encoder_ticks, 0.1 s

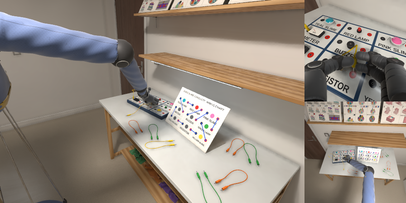R joints 81 7 -131 60 -5 -14 -151, 1076 106 70, 65 40 -65, 51 -86 -2, 2, tips 0 -14 158, 15 10 160, -15 11 159. Torso joints 892. Base. Camera 319 -965 691, 52 74 -42, 82 -57 1
2965,2132,560,2729,1994,1891,326,2,0,-14,158,15,10,160,-15,11,159,892,0,0,2048

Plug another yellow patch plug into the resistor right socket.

2957,2129,558,2721,2001,1891,323,0,0,-10,156,15,7,158,-15,7,158,893,0,0,2048
